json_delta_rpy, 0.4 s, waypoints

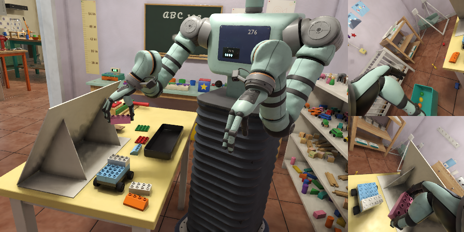R 476 -224 189, -2 3 -100, 77 -64 -4, 58, tips 13 4 105, 18 74 105, 3 74 105. L 471 172 243, 0 0 -100, -100 0 0, 81, tips 13 10 103, 18 -89 104, 3 -90 105. Base. Camera 938 341 457, -75 -57 -33, -61 79 5

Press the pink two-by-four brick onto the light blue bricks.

{"right": {"position": {"x": 67.5, "y": 44.5, "z": -43.9}, "rotation": {"roll": -0.7, "pitch": -0.4, "yaw": -22.7}, "grip": 0.53, "thumb": {"thumb_x": 1.8, "thumb_y": 30.1, "thumb_z": -4.2}, "index": {"index_x": -0.5, "index_y": -19.0, "index_z": -1.9}, "middle": {"middle_x": 0.1, "middle_y": -11.1, "middle_z": -1.6}}, "left": {"position": {"x": -0.2, "y": 0.8, "z": -0.1}}, "base": {"forward": 0.1, "left": 0.0, "turn_left": 0.0}}
